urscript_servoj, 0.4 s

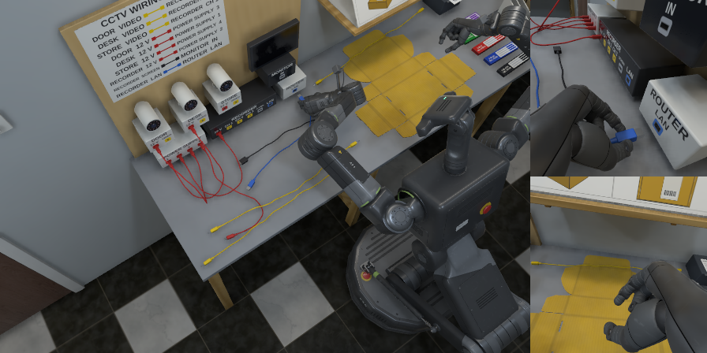R joints 150 76 -83 111 -78 88 -115, 464 -300 1055, 11 46 -88, 97 -24 0, 14, tips 14 27 124, 15 67 125, 7 44 74, -10 40 66, -21 39 59. L joints 128 15 -116 92 -120 98 -3, 677 132 838, 70 -1 -72, -4 -100 -3, 3, tips 17 -34 124, 16 -60 126, 6 -45 65, -10 -42 58, -22 -41 53. Torso joints 100. Base. Camera -127 793 2246, 39 -23 -89, -55 -83 -3
servoj([2.6202, 1.3183, -1.4451, 1.9453, -1.3611, 1.5357, -2.0055]) # right
rq_move(218) # right
set_thumb([0.014, 0.027, 0.124]) # right
set_index([0.015, 0.067, 0.125]) # right
set_middle([0.007, 0.044, 0.074]) # right
set_ring([-0.010, 0.040, 0.066]) # right
set_little([-0.021, 0.039, 0.059]) # right
servoj([2.2426, 0.2655, -2.0189, 1.6021, -2.0879, 1.7084, -0.0540]) # left
rq_move(246) # left
set_thumb([0.017, -0.034, 0.124]) # left
set_index([0.016, -0.060, 0.126]) # left
set_middle([0.006, -0.045, 0.065]) # left
set_ring([-0.010, -0.042, 0.058]) # left
set_little([-0.022, -0.041, 0.053]) # left
set_torso([0.100])
set_base([0.000, 0.000, 0.0000])

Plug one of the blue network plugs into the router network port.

servoj([2.6171, 1.3208, -1.4473, 1.9479, -1.3622, 1.5324, -2.0059]) # right
rq_move(220) # right
set_ring([-0.010, 0.041, 0.066]) # right
servoj([2.2355, 0.2633, -2.0219, 1.5880, -2.0957, 1.6956, -0.0631]) # left
rq_move(255) # left
set_thumb([0.017, -0.037, 0.123]) # left
set_index([0.017, -0.055, 0.124]) # left
set_middle([0.006, -0.044, 0.066]) # left
set_little([-0.021, -0.040, 0.054]) # left
